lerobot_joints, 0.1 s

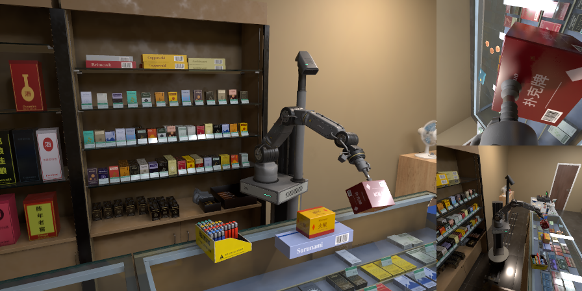R joints -73 37 1 72 -11 27 -101, 274 675 1196, 27 65 -71, 14 -76 -64, 0. Torso joints 581. Base. Camera 1416 1057 1555, -66 -73 -19, -74 67 -1
{"j1.pos": -72.7, "j2.pos": 36.7, "j3.pos": 1.5, "j4.pos": 71.8, "j5.pos": -11.4, "j6.pos": 27.3, "j7.pos": -100.9, "grip.pos": 0, "t1.pos": 580.9, "forward.pos": 0.0, "left.pos": 0.0, "turn_left.pos": 0.0}

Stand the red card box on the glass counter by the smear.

{"j1.pos": -76.1, "j2.pos": 42.3, "j3.pos": 0.8, "j4.pos": 65.0, "j5.pos": -12.8, "j6.pos": 28.3, "j7.pos": -98.3, "grip.pos": 0, "t1.pos": 581.1, "forward.pos": 0.0, "left.pos": 0.0, "turn_left.pos": 0.0}
